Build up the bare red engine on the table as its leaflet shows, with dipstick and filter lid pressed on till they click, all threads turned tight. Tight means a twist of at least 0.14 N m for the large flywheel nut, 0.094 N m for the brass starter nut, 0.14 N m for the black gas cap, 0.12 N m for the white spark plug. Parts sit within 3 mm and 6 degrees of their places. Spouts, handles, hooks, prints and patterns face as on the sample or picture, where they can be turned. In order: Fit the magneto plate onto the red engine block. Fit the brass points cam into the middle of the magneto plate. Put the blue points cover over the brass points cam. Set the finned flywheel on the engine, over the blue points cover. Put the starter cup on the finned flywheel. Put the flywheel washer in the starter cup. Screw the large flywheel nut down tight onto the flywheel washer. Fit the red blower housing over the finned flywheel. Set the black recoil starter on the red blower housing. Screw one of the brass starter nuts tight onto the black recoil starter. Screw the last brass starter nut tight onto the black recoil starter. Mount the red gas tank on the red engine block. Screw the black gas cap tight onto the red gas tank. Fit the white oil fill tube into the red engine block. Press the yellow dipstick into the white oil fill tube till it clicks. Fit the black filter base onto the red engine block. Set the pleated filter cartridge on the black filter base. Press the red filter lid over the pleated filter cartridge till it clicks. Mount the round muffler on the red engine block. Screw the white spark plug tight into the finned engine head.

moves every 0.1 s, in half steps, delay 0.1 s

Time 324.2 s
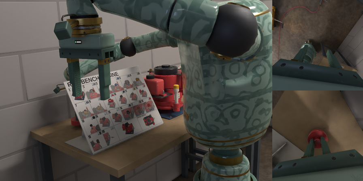C514 R421614593498600499472500596022e486538619 L469542406499600500415499552064e535511385

R508404497
R508398497
R510396495
R510398495e504446511
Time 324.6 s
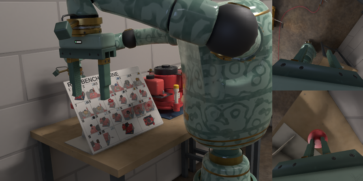C514 R423593592498600499471500596022e488529625 L469542406499600500415499552064e535511385

R511398496
R510398495
R508400497
R508416497
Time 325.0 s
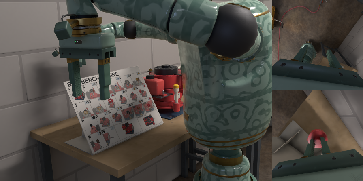C514 R425571591498600499471500596022e489518627 L469542406499600500415499552064e535511385

R507438498
R504462498
hold
hold
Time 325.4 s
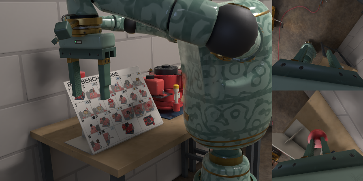C514 R426560591498600499471500596022e490512627 L469542406499600500415499552064e535511385

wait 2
B500500499
B497497492
B491493478
B485488462
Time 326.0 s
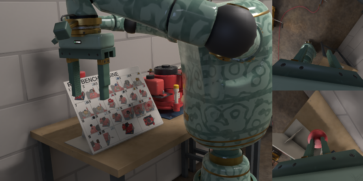C514 R427560592498600500472500596022e491511628 L468543407499600500415499553064e534511386

R505496507 B480485448
B477482439
B474480433
B472479430
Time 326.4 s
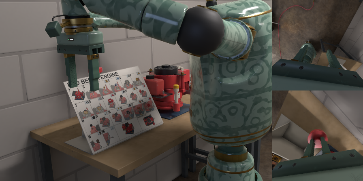C514 R447560620498600499486500599022e515511646 L461542431499600500424499564064e523511400

B473480431
B476481437
B479484446
B484488458
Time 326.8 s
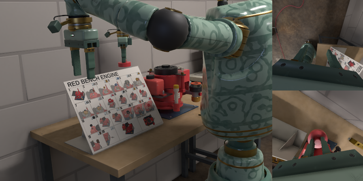C514 R481560654498600500507501600022e553511665 L456542466499600500438500579064e510511423

B490492473
B496496488
R497500497 B498495490
B496490479
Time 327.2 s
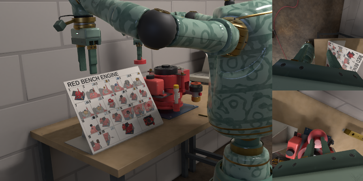C514 R498560666498600500515501599022e571511671 L457542481499600500446500584064e506511433

B492483462
B488477448
B485472438
B484469432
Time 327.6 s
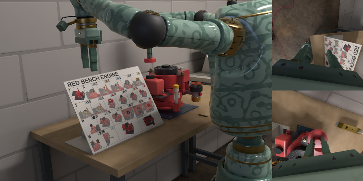C514 R517560681498600500526500597022e590511678 L456542501499600500455499589064e501511449

B484469430
B484470432
B485472438
B488476448
